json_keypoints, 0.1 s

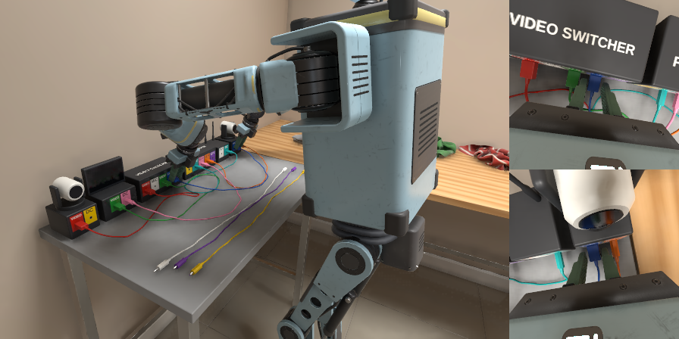R 636 -239 855, 42 6 -90, 16 -99 1, 27. L 562 177 855, 42 9 -90, 18 -98 -1, 27. Base. Camera -282 781 1320, 57 -72 -39, -77 -64 4
{"right": {"points": [584.8, -246.4, 963.2, 631.8, -215.5, 854.6, 639.5, -261.8, 854.9]}, "left": {"points": [512.3, 165.9, 963.4, 566.4, 153.6, 854.5, 558.0, 199.6, 855.2]}, "base": [0.0, 0.0, 0.000]}

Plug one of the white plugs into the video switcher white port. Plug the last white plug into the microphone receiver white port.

{"right": {"points": [572.4, -245.2, 980.8, 621.0, -217.0, 872.2, 626.1, -263.6, 872.5]}, "left": {"points": [498.9, 165.8, 982.1, 553.8, 156.1, 873.3, 542.8, 201.6, 873.8]}}
